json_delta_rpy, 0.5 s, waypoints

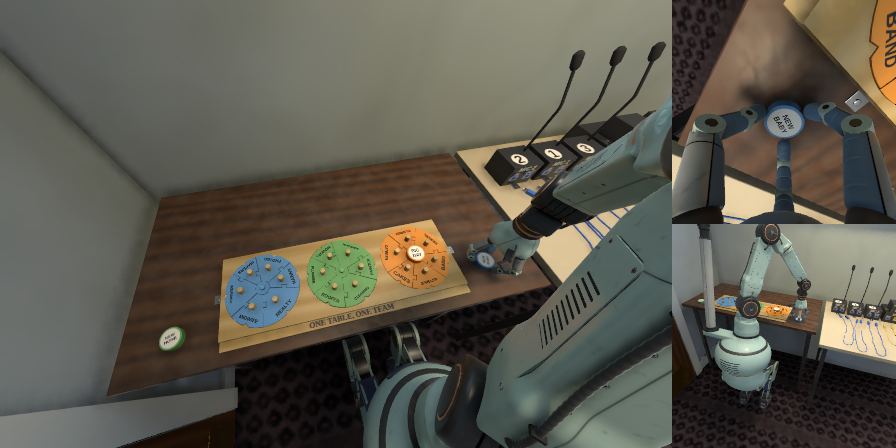R 230 -260 803, 0 0 -100, 99 17 0, 51, tips 0 -32 147, 29 17 147, -30 17 146. Base. Head -12 56. Camera 59 195 1358, 55 -12 -83, -21 -98 0

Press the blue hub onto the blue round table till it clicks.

{"arm": {"position": {"x": 0.0, "y": 0.6, "z": -3.8}, "rotation": {"roll": -0.1, "pitch": -0.1, "yaw": 0.0}, "grip": 0.20, "thumb": {"thumb_x": 0.0, "thumb_y": 15.2, "thumb_z": -4.6}, "index": {"index_x": -17.2, "index_y": -10.3, "index_z": -5.7}, "middle": {"middle_x": 16.4, "middle_y": -8.9, "middle_z": -5.8}}}
